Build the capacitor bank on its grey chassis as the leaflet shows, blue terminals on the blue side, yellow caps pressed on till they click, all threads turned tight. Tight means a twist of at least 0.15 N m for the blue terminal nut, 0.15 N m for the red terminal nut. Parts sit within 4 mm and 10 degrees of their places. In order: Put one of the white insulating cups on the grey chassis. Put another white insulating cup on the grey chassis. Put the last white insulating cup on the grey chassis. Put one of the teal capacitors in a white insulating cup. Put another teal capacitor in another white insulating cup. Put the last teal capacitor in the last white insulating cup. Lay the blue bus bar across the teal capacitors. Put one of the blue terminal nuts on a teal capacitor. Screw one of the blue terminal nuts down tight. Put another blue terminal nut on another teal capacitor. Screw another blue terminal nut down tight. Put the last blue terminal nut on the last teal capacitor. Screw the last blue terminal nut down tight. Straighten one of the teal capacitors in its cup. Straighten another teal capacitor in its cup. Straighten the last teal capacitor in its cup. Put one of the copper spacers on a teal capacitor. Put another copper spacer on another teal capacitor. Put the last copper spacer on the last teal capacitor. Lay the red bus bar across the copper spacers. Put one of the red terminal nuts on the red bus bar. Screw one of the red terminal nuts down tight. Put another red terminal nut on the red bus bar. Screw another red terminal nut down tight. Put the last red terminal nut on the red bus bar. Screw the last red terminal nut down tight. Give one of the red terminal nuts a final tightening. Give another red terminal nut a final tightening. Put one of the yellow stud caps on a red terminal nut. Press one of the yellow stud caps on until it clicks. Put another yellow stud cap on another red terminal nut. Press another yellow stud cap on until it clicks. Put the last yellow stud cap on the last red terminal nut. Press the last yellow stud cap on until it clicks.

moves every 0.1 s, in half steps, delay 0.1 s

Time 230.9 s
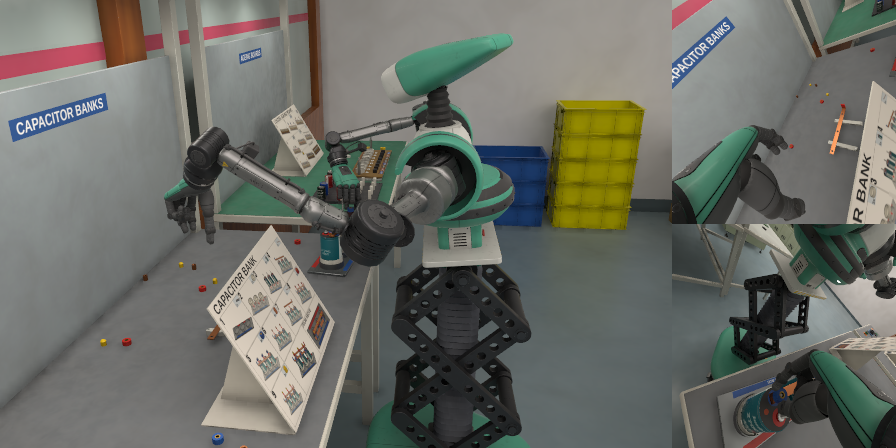C521 R510663711500600500542500409001t506534625i526556626m506545570r490542562l479541556e576598744 L428612532500600500565500424073t515497625i524409626m506409626r490460566l479461559e514602501

Rt510509497i494492496
Rt510510496i494491496
Rt510512496i495490496
Rt509513496i496489496
hold
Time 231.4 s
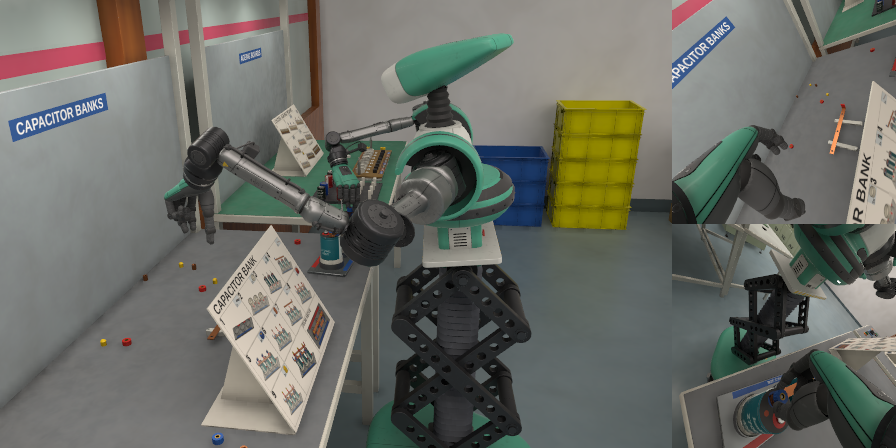C521 R510663711500600500542500409007t515531625i517561626m506545570r490542562l479541556e576598744 L428612532500600500565500424073t515497625i524409626m506409626r490460566l479461559e514602501

Rt502499499i498501500
Rt500496499i499504500
Rt500495500i500505500
Rt496496500i502503500
Rt490500500i508500500
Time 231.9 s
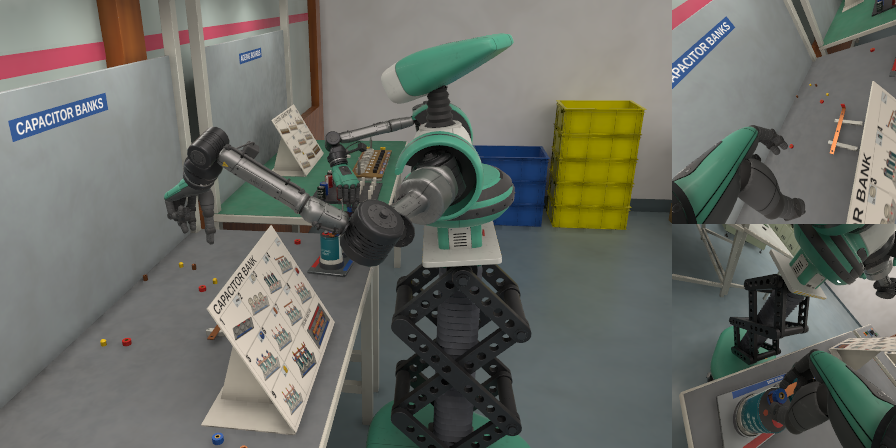C521 R510663711500600500542500409014t516526624i516566626m506545570r490542562l479541556e576598744 L428612532500600500565500424073t515497625i524409626m506409626r490460566l479461559e514602501

Rt486504500i513496500
Rt487507500i512494500
Rt494508500i506493499
Rt502510499i498491498
Rt507512498i494488497
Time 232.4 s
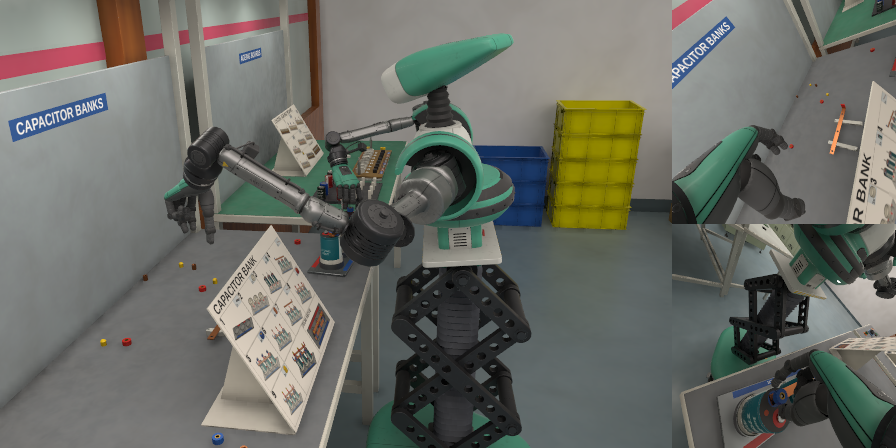C521 R510663711500600500541500409003t502533625i530559625m506545570r490542562l479541556e576598744 L428612532500600500565500424073t515497625i524409626m506409626r490460566l479461559e514602501

Rt509512498i494488497
Rt510507499i496492498
Ri496493497
Rt510508498i495493496
Rt510509497i494492496
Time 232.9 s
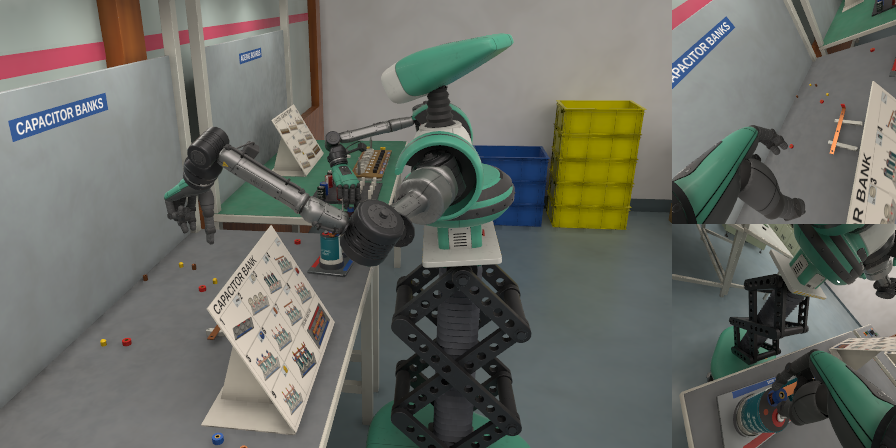C521 R510662711500600500542500409002t507533625i525557625m506545570r490542562l479541556e576598744 L428612532500600500565500424073t515497625i524409626m506409626r490460566l479461559e514602501

Rt510510496i494492496
R500500500t510511496i495491496
Rt510513496i496490496
hold
hold
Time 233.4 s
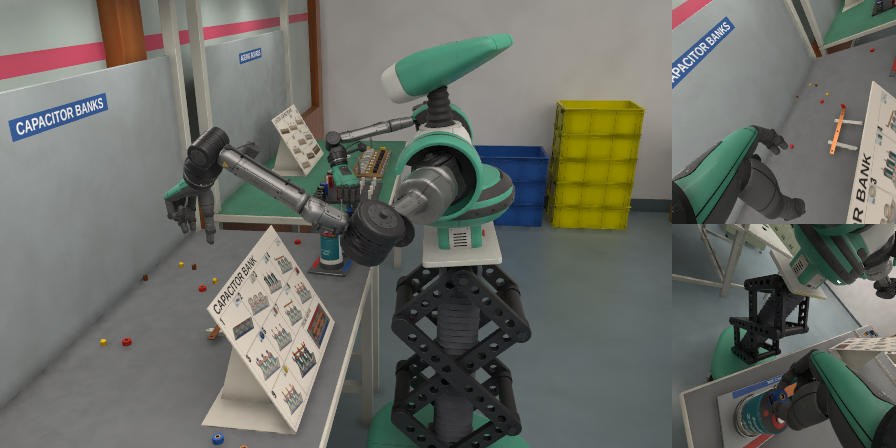C521 R510663711500600500542500409007t516531625i517561625m506545570r490542562l479541556e576598744 L428612532500600500565500424073t515497625i524409626m506409626r490460566l479461559e514602501

Rt501497499i498503500
Rt500495499i498506500
Rt498495500i500505500
Rt493497500i506502500
Rt487502500i511497500
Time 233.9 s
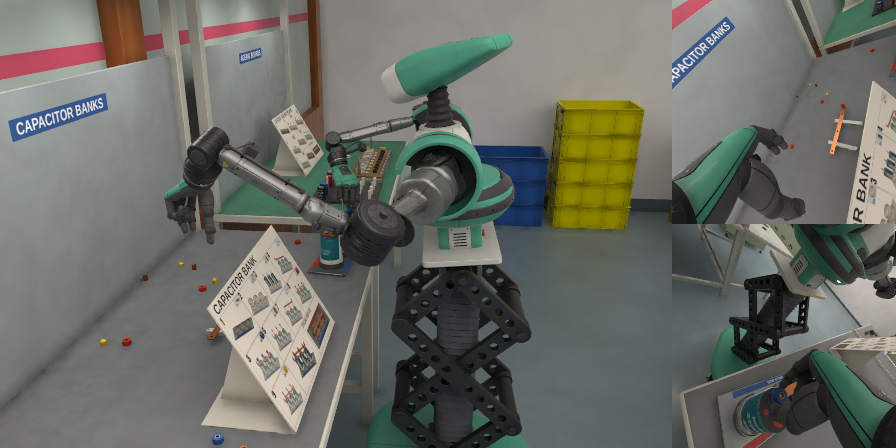C521 R510663711500600500542500409014t514526624i517566626m506545570r490542562l479541556e576598744 L428612532500600500565500424073t515497625i524409626m506409626r490460566l479461559e514602501

Rt486506500i513494500
Rt491508500i509493500
Rt499509500i501492499
Rt505511499i495489498
Rt508513498i493487496
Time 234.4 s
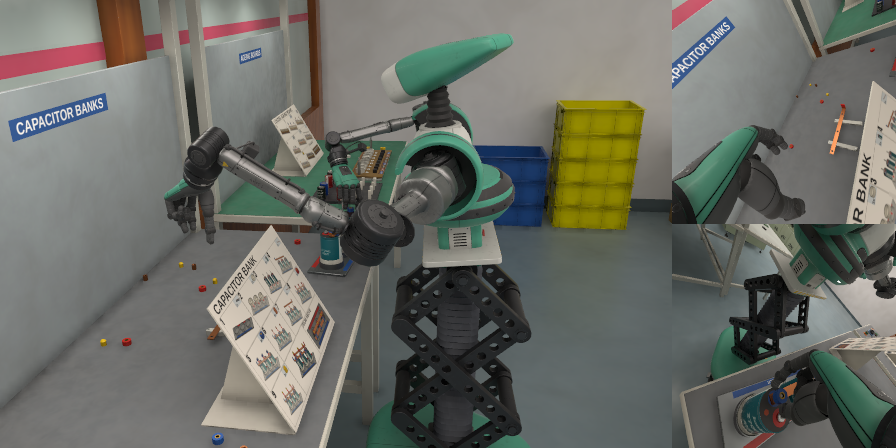C521 R510663711500600500541500409001t503534625i529557625m506545570r490542562l479541556e576598744 L428612532500600500565500424073t515497625i524409626m506409626r490460566l479461559e514602501

Rt510508499i495492497
hold
Rt510508498
Rt510509497i495492496
Rt510510496i494492496
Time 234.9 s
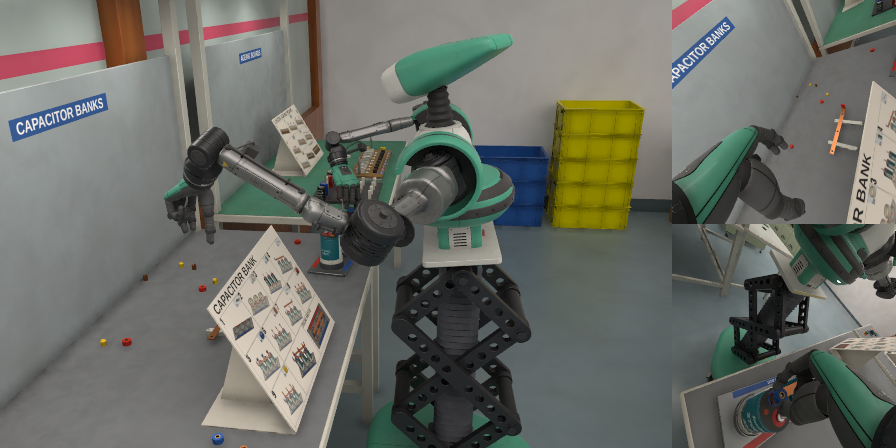C521 R510663711500600500542500409003t507533625i525557626m506545570r490542562l479541556e576598744 L428612532500600500565500424073t515497625i524409626m506409626r490460566l479461559e514602501

Rt510510496i494491496
Rt510512496i495490496
hold
Rt507513496
Rt502499500i499502500
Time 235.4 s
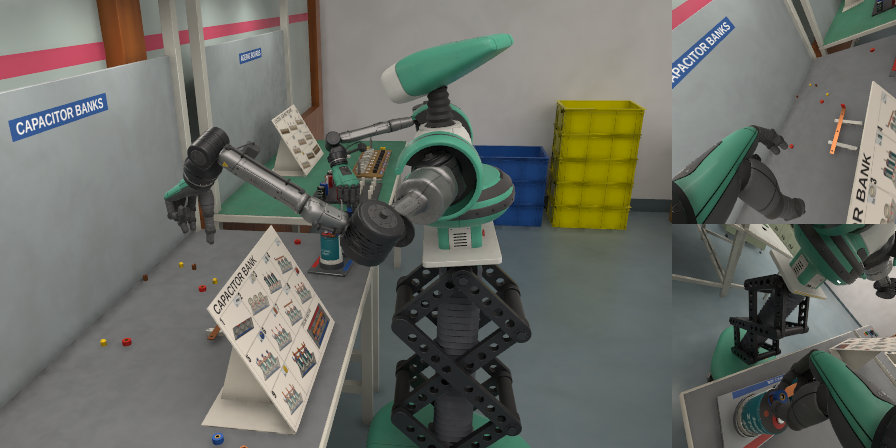C521 R510663711500600500542500409006t516531624i516561626m506545570r490542562l479541556e576598744 L428612531500600500565500424073t515497625i524409626m506409626r490460566l479461559e514602501

Rt501495500i499505500
Rt500495500i499505500
Rt495497500i503503500
R500500500t489501500i509499500
Rt486505500i513495500
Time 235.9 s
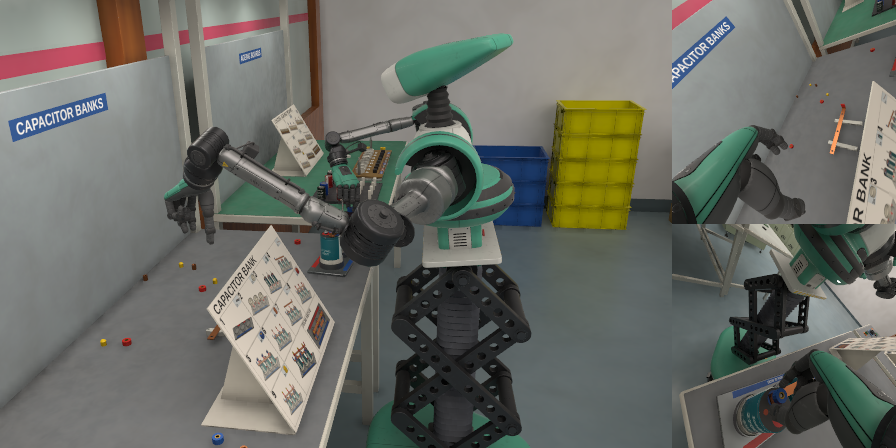C521 R510663711500600500542500409014t514526625i518566626m506545570r490542562l479541556e576598744 L428612532500600500565500424073t515497625i524409626m506409626r490460566l479461559e514602501

Rt487507500i511493500
Rt495508499i504492499
Rt503510499i497490498
Rt508512498i493488497
Rt511509499
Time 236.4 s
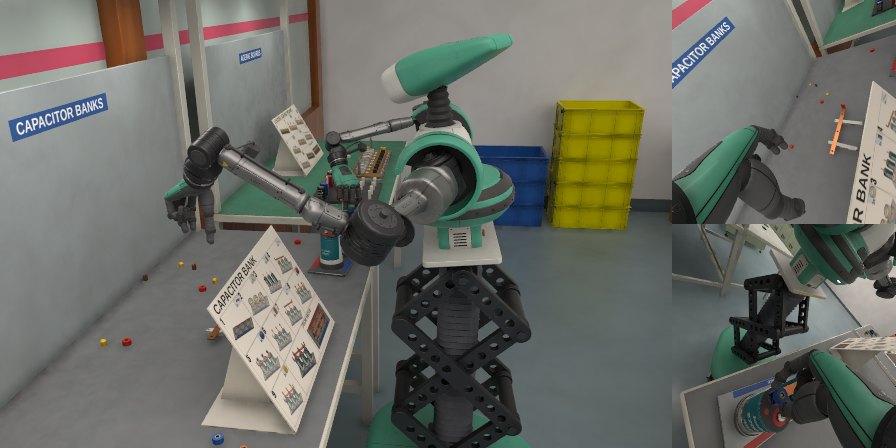C521 R510663711500600500541500409000t504535625i527555625m506545570r490542562l479541556e576598744 L428612532500600500565500424073t515497625i524409626m506409626r490460566l479461559e514602501

Rt510508499i496493498
Rt510508498i496493497
Rt509509497i495492496
Rt510510497i495492496
Rt510510496i495491496
